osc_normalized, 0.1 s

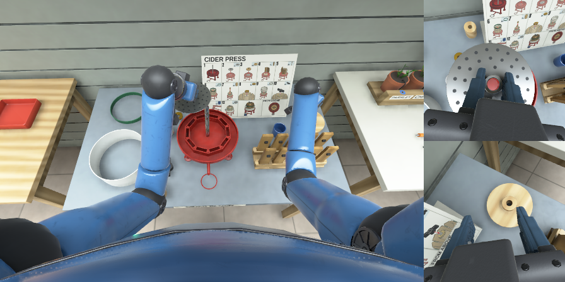R 649 -436 191, 41 -49 -77, -77 -64 0, 65. L 565 54 353, 58 -22 -78, -36 -93 0, 28. Base. Camera 96 -2 870, 48 -2 -88, -3 -100 0

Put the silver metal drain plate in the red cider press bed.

[0.000, 0.000, 0.000, 0.000, 0.000, 0.000, -0.38, -0.038, -0.090, -0.023, 0.002, -0.006, -0.068, 0.97, 0.000, 0.000, 0.000]
